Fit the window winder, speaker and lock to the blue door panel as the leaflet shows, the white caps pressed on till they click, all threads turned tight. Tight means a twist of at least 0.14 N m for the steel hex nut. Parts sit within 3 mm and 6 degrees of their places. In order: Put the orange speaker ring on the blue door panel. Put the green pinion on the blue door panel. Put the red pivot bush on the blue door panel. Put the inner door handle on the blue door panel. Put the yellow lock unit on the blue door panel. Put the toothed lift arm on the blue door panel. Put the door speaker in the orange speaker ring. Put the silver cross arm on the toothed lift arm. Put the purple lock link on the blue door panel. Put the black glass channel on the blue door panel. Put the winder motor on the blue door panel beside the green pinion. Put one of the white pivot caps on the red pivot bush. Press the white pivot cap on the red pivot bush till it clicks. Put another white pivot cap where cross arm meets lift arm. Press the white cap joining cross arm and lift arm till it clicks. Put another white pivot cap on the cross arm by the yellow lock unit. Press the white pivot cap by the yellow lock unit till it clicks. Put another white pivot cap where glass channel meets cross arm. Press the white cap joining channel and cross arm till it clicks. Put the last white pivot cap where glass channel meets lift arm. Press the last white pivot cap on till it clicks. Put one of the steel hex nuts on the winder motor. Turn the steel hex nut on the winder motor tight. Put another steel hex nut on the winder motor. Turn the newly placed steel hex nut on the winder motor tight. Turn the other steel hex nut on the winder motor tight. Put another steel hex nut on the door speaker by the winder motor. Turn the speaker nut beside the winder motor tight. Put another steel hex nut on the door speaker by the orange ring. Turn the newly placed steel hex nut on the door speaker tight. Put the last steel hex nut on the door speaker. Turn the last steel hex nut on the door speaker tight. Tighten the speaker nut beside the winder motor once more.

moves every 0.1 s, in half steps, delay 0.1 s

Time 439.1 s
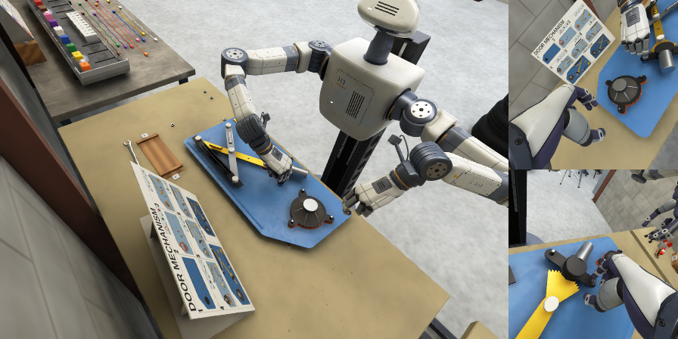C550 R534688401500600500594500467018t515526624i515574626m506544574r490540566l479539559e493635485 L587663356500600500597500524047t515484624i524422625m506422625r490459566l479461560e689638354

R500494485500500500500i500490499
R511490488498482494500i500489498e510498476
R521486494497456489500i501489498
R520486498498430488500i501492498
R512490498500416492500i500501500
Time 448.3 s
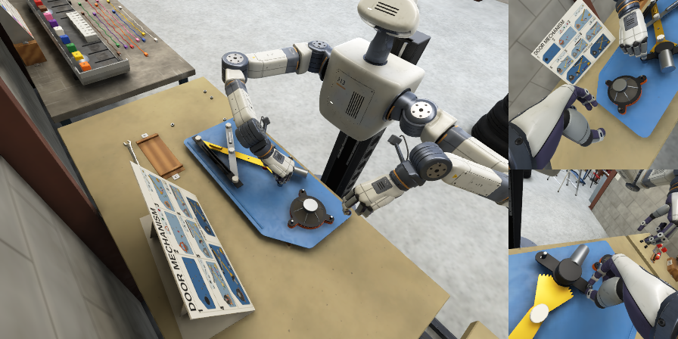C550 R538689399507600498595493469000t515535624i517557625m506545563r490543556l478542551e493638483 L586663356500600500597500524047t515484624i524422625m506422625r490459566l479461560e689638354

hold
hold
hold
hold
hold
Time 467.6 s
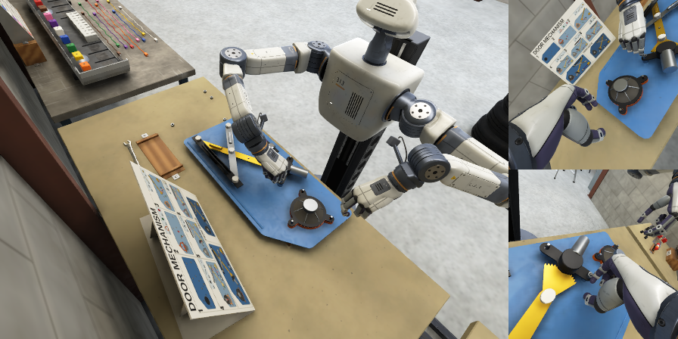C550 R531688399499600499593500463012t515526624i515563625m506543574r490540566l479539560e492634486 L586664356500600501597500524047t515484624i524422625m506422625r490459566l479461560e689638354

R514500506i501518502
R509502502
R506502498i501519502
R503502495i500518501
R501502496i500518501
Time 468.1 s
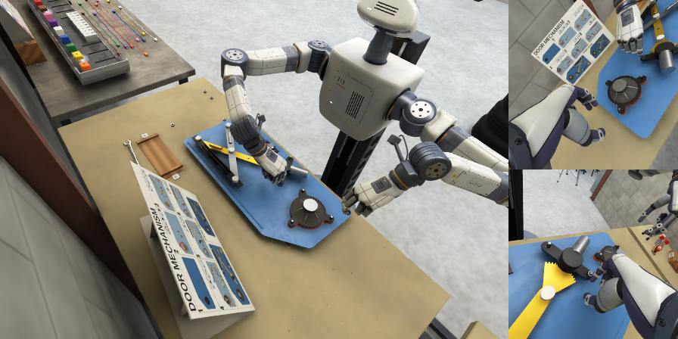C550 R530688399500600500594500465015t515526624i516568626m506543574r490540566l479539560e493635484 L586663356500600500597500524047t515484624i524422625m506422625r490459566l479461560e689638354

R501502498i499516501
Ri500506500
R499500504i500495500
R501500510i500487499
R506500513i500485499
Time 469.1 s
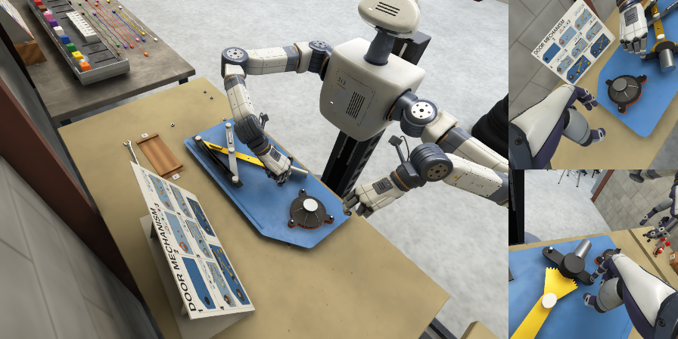C550 R534688401500600500594500466019t515526624i514576626m506543574r490540566l479539560e492634486 L587664356500600500597500524047t515484624i524422625m506422625r490459566l479461560e689638354

R506502513i503478496
R501500504i502482496
R501500498
R502500493i499508502
R500500492i498512503
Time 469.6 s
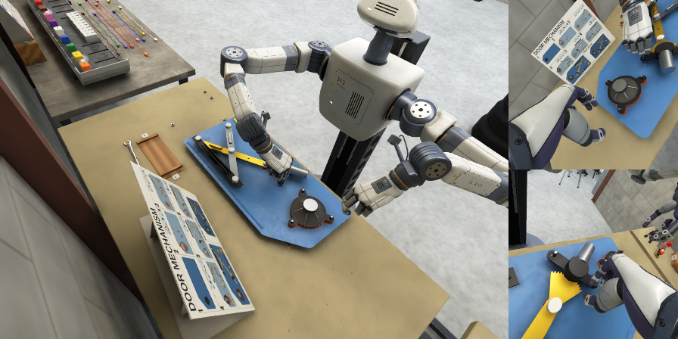C550 R535688403500600500594500466008t515526624i517554623m506543574r490540566l479539560e492634486 L586663356500600500597500524047t515484624i524422625m506422625r490459566l479461560e689638354

R495500489i498514503
R489500485i498515503
R494500479i497517503
R503496474i497517503
R517496480499486496500i496519503
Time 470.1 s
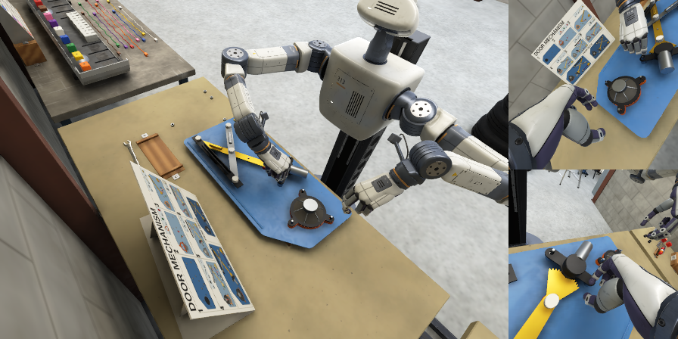C550 R533687401500600500594500467009t515526624i517557623m506543574r490540566l479539560e493634484 L586663357500600500597500524047t515484624i524422625m506422625r490459566l479461560e689638354

R529490485497460489500i495522503
R534486490497434484500i495525504e527520437
R529486493499418490500i495529504e540510417
R513496496501428496500i498511501e537504430
R501498498499460498500i501492499
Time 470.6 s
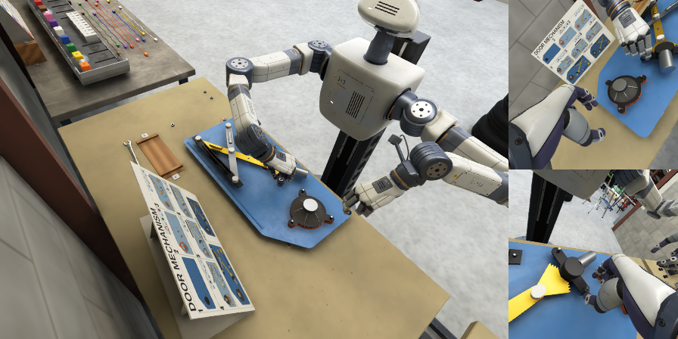C550 R538685399507600501598493516021t515526624i513581626m506543574r490540566l479539560e500637470 L587664356500600500597500524047t515484624i524422625m506422625r490459566l479461560e689638354

Ri502487499
Ri502489499
R501498502
R502500499501498502500
R500502500501492502500
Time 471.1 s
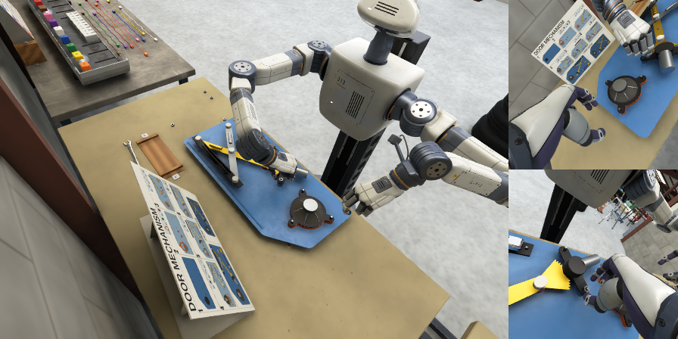C550 R538685399507600502597493522015t515526624i515568625m506543574r490540566l479539560e500637469 L586663356500600500597500524047t515484624i524422625m506422625r490459566l479461560e689638354

R500504500501488502500
R500506500500486500500
R502510499500486500500
R500514500
R500518500
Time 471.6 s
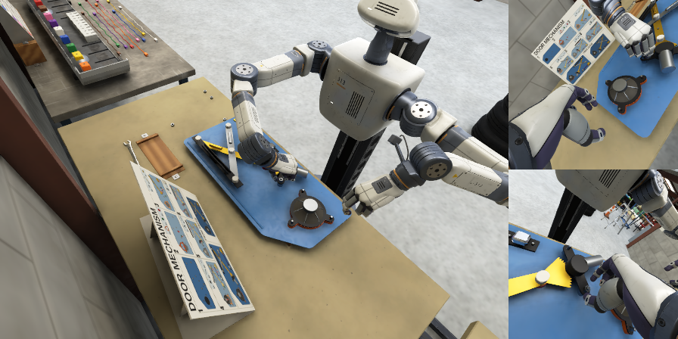C550 R538687399507600502595493531015t515526624i515568625m506543574r490540566l479539560e502638466 L586663356500600500597500524047t515484624i524422625m506422625r490459566l479461560e689638354

R498514501
hold
R500500500
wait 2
Rt500502500i500496500
hold
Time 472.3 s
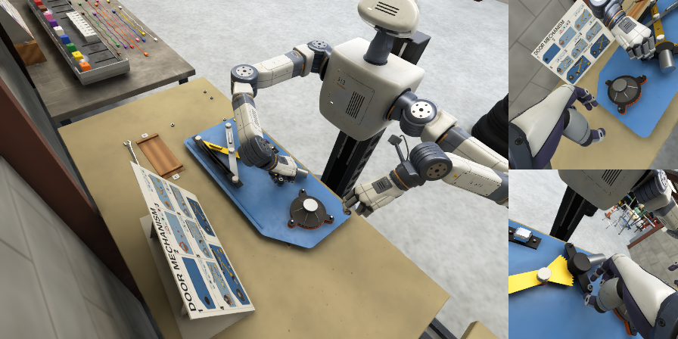C550 R538688399506600502595493531014t515526624i515567625m506543574r490540566l479539560e502639466 L586663356500600500597500524047t515484624i524422625m506422625r490459566l479461560e689638354

Ri500496500
Rt500503500i500496500
Ri500496500
Rt500503500i500496500
Rt500503500i501495500
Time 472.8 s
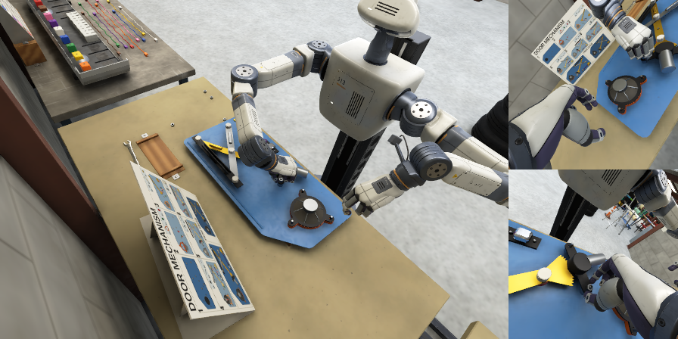C550 R538688399506600502595493531007t515530624i516561625m506543574r490540566l479539560e502639466 L586663356500600500597500524047t515484624i524422625m506422625r490459566l479461560e689638354

Rt500503500i501495500
Rt500503500i501495500
Rt500503501i499500500
Rt500504499i501494498
Rt501515495i503483493m500500498r500501498l500501498
Rt502526489i505473487m500500497r500500497l501500497
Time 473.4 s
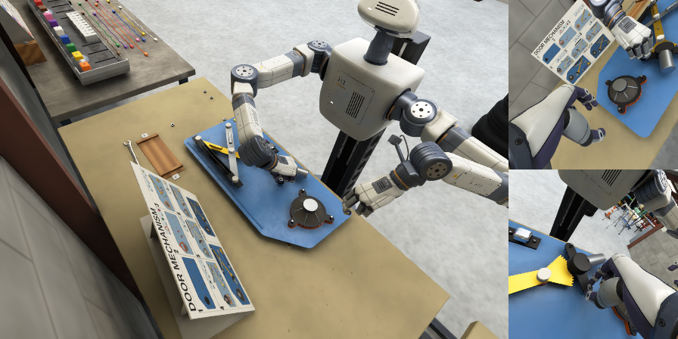C550 R538688399506600502595493531001t516534624i517557625m506543573r490540565l478539559e502639466 L586663356500600500597500524047t515484624i524422625m506422625r490459566l479461560e689638354

Rt503528487i506470484m500500497l501501497
Ri505470484m500500497r500500497l501501497
Rm500500497r500500497
Rm500500497l500500498
Rt502527488m500500497r500500497l500500498
hold
R500500500500502500500m500500497r500501497l500501498
R500500500500514500500
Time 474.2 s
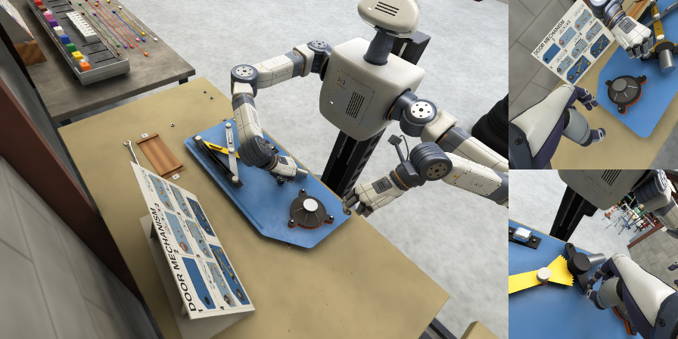C550 R538689399507600502595493531000t516535623i516556625m506544567r490540559l479540554e502639466 L586663356500600500597500524047t515484624i524422625m506422625r490459566l479461560e689638354

R500500500500528500500m500500497r500501498l500501498
R500500500500538500500e477492536
R500500500500540500500
R500498500500540500500t504527488m500501498r499501499
R500498500500538500500
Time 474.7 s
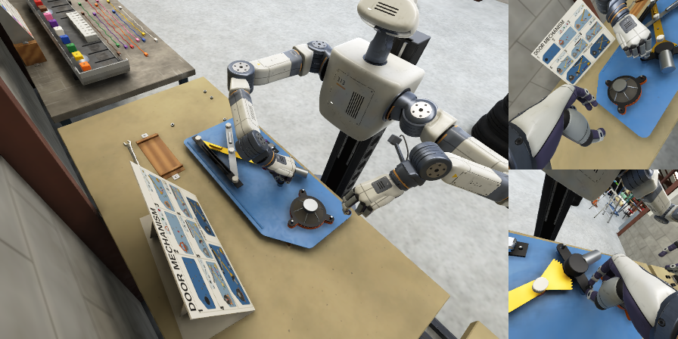C550 R538689399507600501600493502000t513535623i517556625m506544564r490541557l478541551e497639474 L586663356500600500597500524047t515484624i524422625m506422625r490459566l479461560e689638354

R500500500500526500500
Rt508528488i505471485r500502499
hold
hold
R499500498498504501500
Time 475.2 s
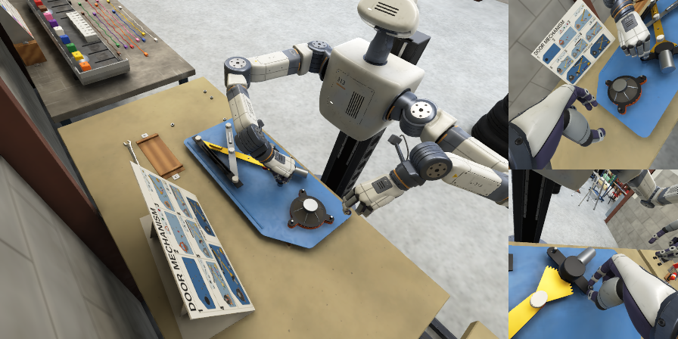C550 R538689399507600500599493491000t512534623i517555625m506545562r490543556l478541551e496639477 L586663356500600500597500524047t515484624i524422625m506422625r490459566l479461560e689638354

R499500498498508501500
R498500499500512500500t510529487i505472485
R498500499500512500500
hold
hold
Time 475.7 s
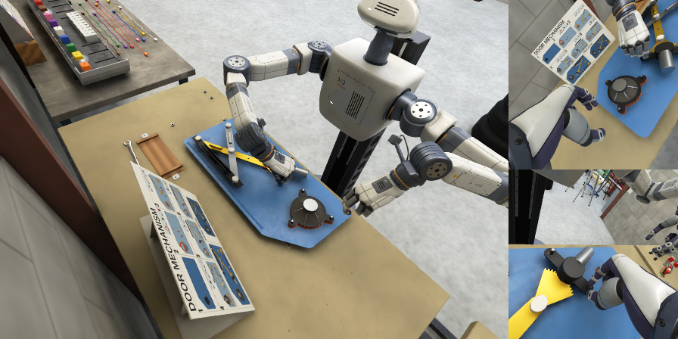C550 R538689399507600499598493483000t511535623i517555625m506545562r490543556l478541551e495639479 L586663356500600500597500524047t515484624i524422625m506422625r490459566l479461560e689638354

hold
R499500498501504502500t512529487
R499500498501508502500
R498500499500510500500
R498500499500510500500
R498500499500508500500
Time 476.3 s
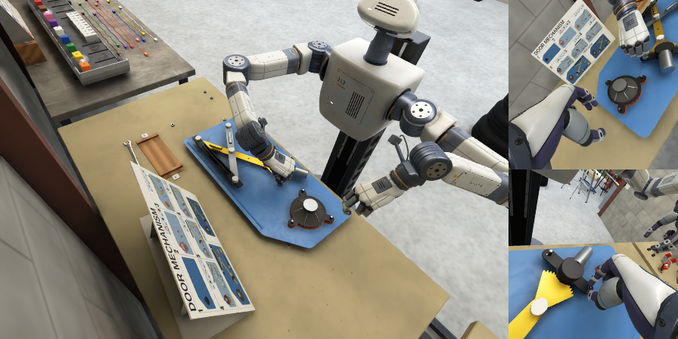C550 R538689399507600499597493478000t511534623i517555625m506545562r490543556l478541551e494639481 L586663356500600500597500524047t515484624i524422625m506422625r490459566l479461560e689638354

hold
Rt514529487i505473486
hold
hold
R498500499500504500500
R498500499500508500500
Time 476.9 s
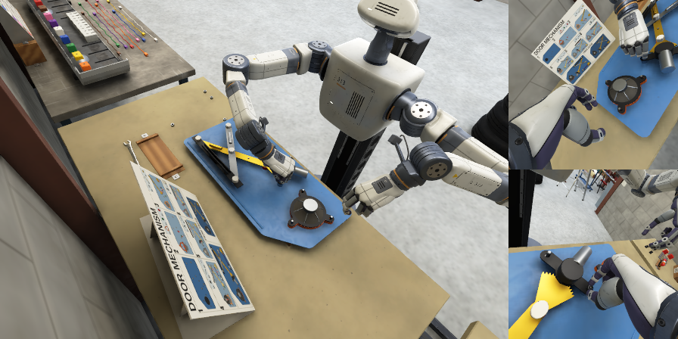C550 R538689399507600499597493475001t511534623i517555625m506545562r490543556l478541551e494638481 L586663356500600500597500524047t515484624i524422625m506422625r490459566l479461560e689638354

R498500499500510500500
R498500499498510501500
R497500497498508501500t515530486
hold
hold
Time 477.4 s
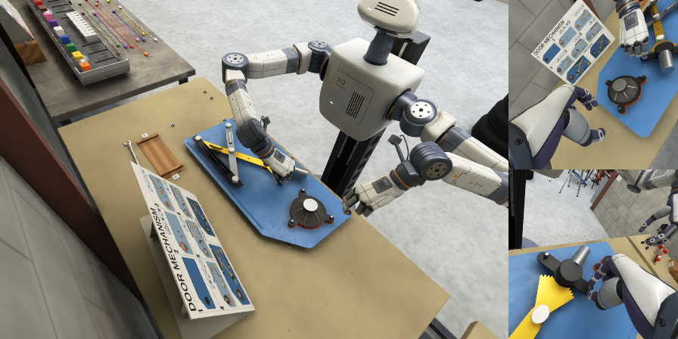C550 R538689399507600498595493469001t512534623i517555625m506545562r490543556l478541551e493638483 L586663356500600500597500524047t515484624i524422625m506422625r490459566l479461560e689638354

Rt516530486i505474487
R498500499500502500500
hold
hold
R498500499501502502500t517530486
Re500490500
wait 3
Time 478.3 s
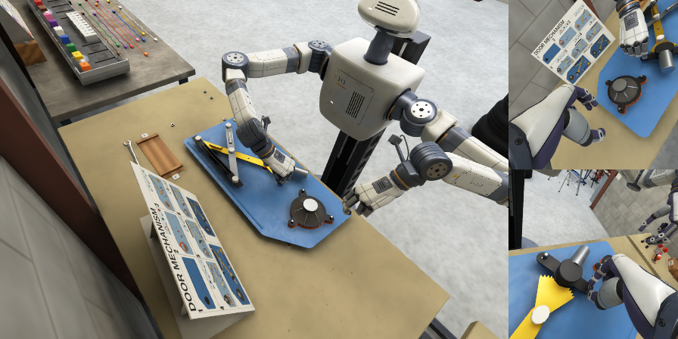C550 R538688399506600498595494469001t512534623i517555625m506545562r490543556l478541551e493637483 L586663356500600500597500524047t515484624i524422625m506422625r490459566l479461560e689638354

hold
Rt510516495i502486495
Rt500499500i500499500
Rt500498500i500502500
Rt500496500i499503500
Rt502491500i499510499m500500502r500499502l500499502
R499500498t503492501i498511499m500499507r500496504l500499504
Rt502496501m500499505r500499505l500499503
